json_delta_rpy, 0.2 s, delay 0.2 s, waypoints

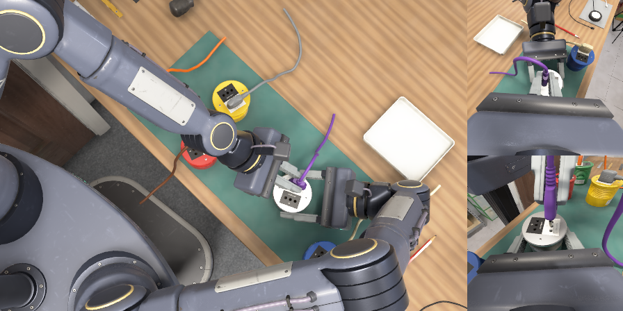R 404 -271 32, -45 79 -42, 87 50 0, 69. L 416 -265 113, 22 -68 -69, -95 -31 0, 13. Camera 239 -263 1034, 16 12 -98, 61 -79 0

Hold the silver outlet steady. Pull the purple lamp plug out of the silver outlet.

{"right": {"position": {"x": 0.1, "y": -0.1, "z": -0.1}, "rotation": {"roll": -0.3, "pitch": 0.1, "yaw": 0.3}, "grip": 0.54}, "left": {"position": {"x": 1.2, "y": -0.2, "z": -0.2}, "rotation": {"roll": 0.1, "pitch": 0.1, "yaw": -0.3}, "grip": 0.00}}
